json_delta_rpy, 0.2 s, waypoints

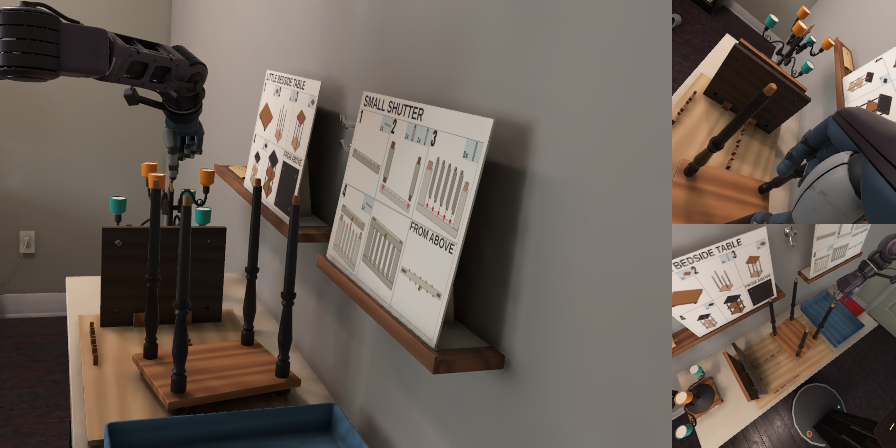R 470 -182 476, 0 0 -100, 23 97 0, 19, tips 13 18 104, 13 62 105, 5 36 62, -8 33 55, -18 33 50. Base. Camera 271 -1473 707, 36 91 -23, 93 -35 9

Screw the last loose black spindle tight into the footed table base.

{"arm": {"position": {"x": 9.8, "y": -2.0, "z": -9.5}, "rotation": {"roll": 0.1, "pitch": 0.0, "yaw": 10.5}, "grip": 0.19, "thumb": {"thumb_x": 0.0, "thumb_y": 4.0, "thumb_z": 0.0}, "index": {"index_x": 0.0, "index_y": -5.0, "index_z": 0.0}, "middle": {"middle_x": -0.2, "middle_y": -0.4, "middle_z": 0.6}, "ring": {"ring_x": 0.0, "ring_y": 0.0, "ring_z": -0.2}, "little": {"little_x": 0.2, "little_y": 0.0, "little_z": 0.1}}, "base": {"forward": 0.0, "left": 0.1, "turn_left": 0.0}}
